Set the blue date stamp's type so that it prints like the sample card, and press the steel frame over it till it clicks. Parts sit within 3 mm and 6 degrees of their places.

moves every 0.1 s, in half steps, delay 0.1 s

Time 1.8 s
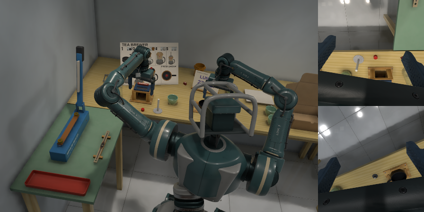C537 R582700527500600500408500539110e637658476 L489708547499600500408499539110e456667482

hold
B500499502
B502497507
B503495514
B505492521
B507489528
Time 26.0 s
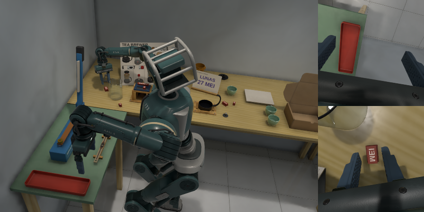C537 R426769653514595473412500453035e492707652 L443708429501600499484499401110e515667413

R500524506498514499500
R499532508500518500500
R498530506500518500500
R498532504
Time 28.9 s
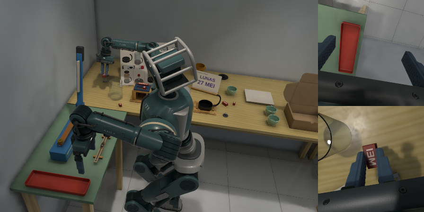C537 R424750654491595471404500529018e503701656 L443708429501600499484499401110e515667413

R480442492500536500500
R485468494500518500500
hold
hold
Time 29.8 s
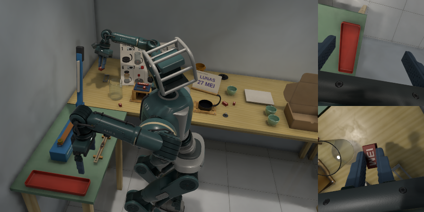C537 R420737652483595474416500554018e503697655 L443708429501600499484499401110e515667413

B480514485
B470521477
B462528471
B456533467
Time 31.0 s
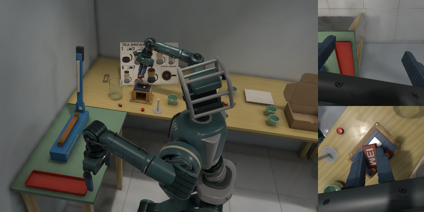C537 R487737633477595479430499572018e567697617 L458708410500600499462499408110e524667379

hold
hold
hold
hold
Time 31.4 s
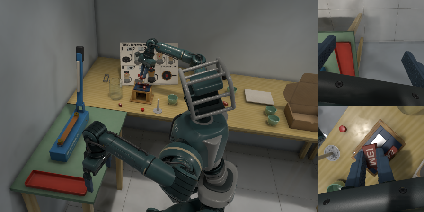C537 R489738632478595479431500572018e570697615 L458708410500600499461499408110e524667377

hold
hold
R494506500500514500500
R488514497500532500500
R487520499500548500500
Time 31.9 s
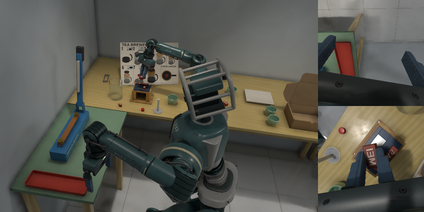C537 R488738632476595480436500577018e570698615 L458708409500600499461499408110e524667377

R487522501500560500500
R488522502500566500500
R492524503500568500500
R495524502498566499500
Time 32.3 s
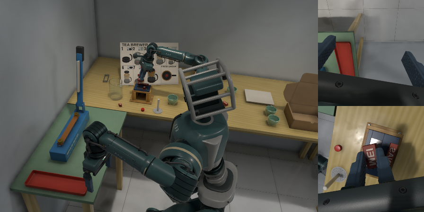C537 R485743632470595492474499597018e573699615 L458708409500600499461499408110e524667377

R497526503498560499500
R498528504500546500500
R501528503500530500500
R502520501500514500500
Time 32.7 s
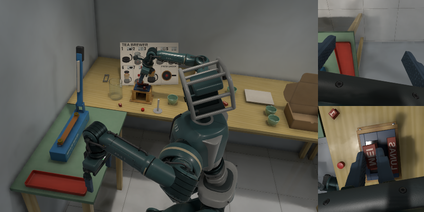C537 R485748633469595504512500599018e575700616 L458708409500600499461499408110e524667377

hold
hold
hold
R498510499
R498520499501500503500
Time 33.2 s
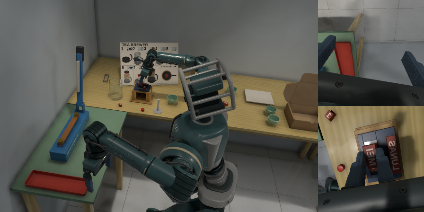C537 R485750633469595505516500599018e576701616 L458708409500600499461499408110e524667377

R498526499
R500524500
R500522500
R500518500
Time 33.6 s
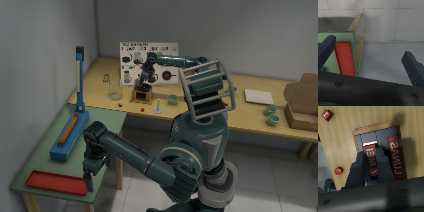C537 R485755633468595506516499599018e576702616 L458708409500600499461499408110e524667377

R496512500
R491506501
R493506501
R497506501
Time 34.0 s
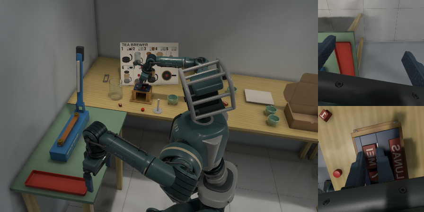C537 R484758633469595506515499599018e575703616 L458708409500600499461499408110e524667377

hold
hold
R499506502500500500510
R499506502500500500509
hold
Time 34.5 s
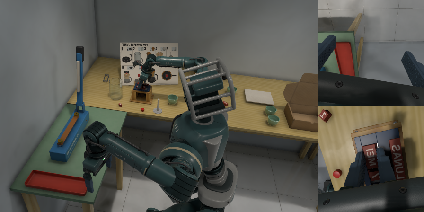C537 R484758633469595506516499599025e575703616 L458708409500600499461499408110e524667377

hold
R504486500500502500500
R513462499500506500500
R541450500500516500504
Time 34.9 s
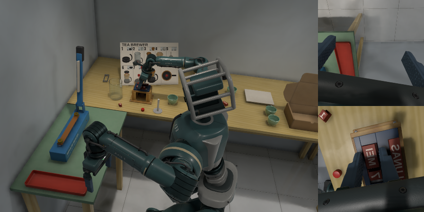C537 R484757633469595506516499599027e575703616 L458708409500600499461499408110e524667377

R582458501500532500500
R612470506500546500504
R626478505498556499500
R626484505499562497500
